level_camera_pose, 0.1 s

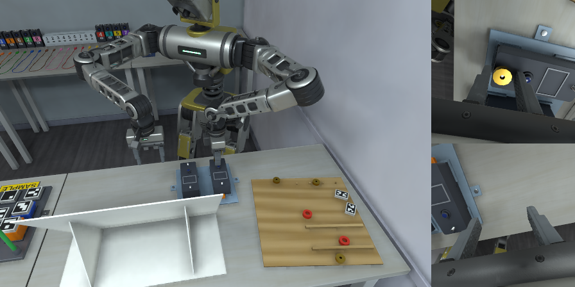R -235 640 704, 0 100 0, -99 0 -14, 68. L -12 700 770, 0 100 0, 13 0 -99, 35. Base. Camera 772, -2 63 77, 100 2 0
R441660426500600500401500486068 L497675443500600500513500401035 B500500500

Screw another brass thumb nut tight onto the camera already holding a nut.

L497674443
